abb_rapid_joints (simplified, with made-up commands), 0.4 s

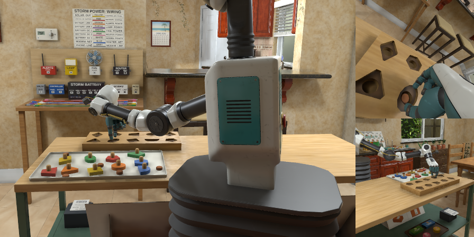R joints 62 15 42 -26 -85 67, 638 -478 59, 0 0 -100, 19 -98 0, 21, tips 15 23 124, 15 73 125, 6 45 72, -10 40 66, -22 39 58. Torso joints 283. Base. Camera -95 854 461, 30 -93 -21, -95 -31 2
MoveAbsJ [62.1,14.5,41.5,-26.4,-84.7,67.1], v10, fine, tool0;
g_MoveTo 20.9;
Set_thumb [15.4,22.9,124.1];
Set_index [14.8,72.8,125.3];
Set_middle [6.4,44.8,72.3];
Set_ring [-9.8,40.4,65.5];
Set_little [-21.7,39.5,57.8];
Set_torso [283.1];
Set_base [0.0,0.0,0.0];

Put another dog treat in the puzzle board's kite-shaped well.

MoveAbsJ [56.0,9.0,59.9,-30.0,-97.9,65.4], v200, fine, tool0;
g_MoveTo 14.2;
Set_thumb [15.5,26.1,123.6];
Set_index [15.4,69.4,125.4];
Set_middle [6.4,44.3,73.5];
Set_ring [-9.8,40.4,65.3];
Set_little [-20.8,39.5,59.1];
